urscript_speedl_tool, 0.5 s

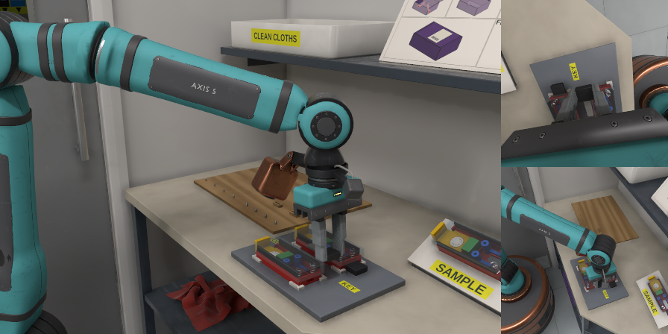R 129 407 788, 6 100 -5, -84 2 -55, 29. Camera 482, -1 31 95, 100 2 0

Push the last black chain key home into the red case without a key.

speedl(in_tool([0.071, 0.041, 0.030, -0.01, -0.11, 0.01]), a=5)
rq_move(206)
